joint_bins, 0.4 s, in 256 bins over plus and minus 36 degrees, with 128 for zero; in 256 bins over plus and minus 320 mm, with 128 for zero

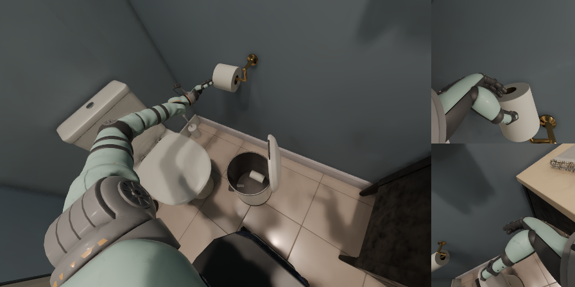R joints 64 74 -24 141 -145 73 -57, 533 -96 858, 21 92 -34, 83 -36 -44, 81, tips 13 -10 103, 18 89 104, 3 90 105. L joints 30 81 -31 67 37 33 146, 657 555 700, 74 -66 14, -64 -63 43, 43, tips 13 -12 105, 18 -67 106, 3 -68 106. Torso joints 45. Camera 278 59 1100, 25 53 -81, 61 -74 -29

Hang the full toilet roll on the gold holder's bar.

128 128 128 128 128 128 128 255 128 128 128 128 128 128 128 128 128 120 121 143 145 141 109 112 136 128 128 128 128 128 128 128 128 128 128
